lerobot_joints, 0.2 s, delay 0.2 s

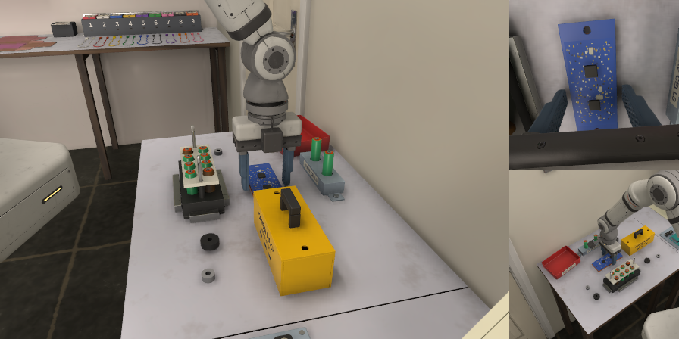R joints -30 38 108 0 34 -84, 504 254 841, -1 0 -100, 91 41 -1, 66. Torso joints 493. Base. Camera 605 -312 1182, -18 86 -49, 98 20 -1
{"j1.pos": -29.8, "j2.pos": 38.4, "j3.pos": 108.3, "j4.pos": 0.0, "j5.pos": 33.6, "j6.pos": -84.5, "grip.pos": 60, "t1.pos": 493.0, "forward.pos": 0.0, "left.pos": 0.0, "turn_left.pos": 0.0}

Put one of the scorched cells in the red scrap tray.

{"j1.pos": -31.9, "j2.pos": 29.1, "j3.pos": 113.5, "j4.pos": 0.1, "j5.pos": 37.7, "j6.pos": -70.8, "grip.pos": 24, "t1.pos": 493.1, "forward.pos": -0.2, "left.pos": 0.0, "turn_left.pos": 0.0}
